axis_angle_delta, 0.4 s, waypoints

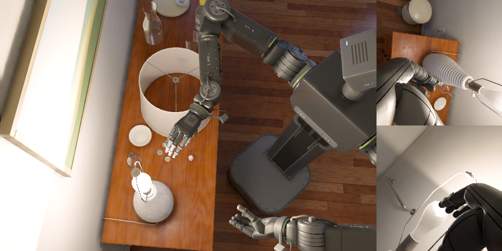R 553 -229 520, 67 18 -72, 69 19 70, 81, tips 12 -8 104, 17 87 105, 3 88 105, -11 88 102, -23 85 87. L 572 40 597, 24 -96 -11, -32 -19 93, 66, tips 13 0 105, 18 -79 107, 3 -79 105, -10 -80 102, -23 -80 90. Camera 743 23 1554, -24 -27 -93, -76 65 1

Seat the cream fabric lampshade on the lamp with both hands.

right position: 0.0 0.0 0.0; thumb: 0.0 0.0 0.0; index: 0.0 0.0 0.0; middle: 0.0 0.0 0.0; ring: 0.0 0.0 0.0; little: 0.0 0.1 -0.1
left position: 0.6 -2.9 -2.0; rotation: -0.62 0.59 0.52 19.8; gripper: 6.0; thumb: 0.0 -0.9 0.0; index: 0.0 -0.3 -0.1; middle: 0.0 0.2 0.0; ring: 0.0 0.2 0.0; little: 0.0 0.1 0.1
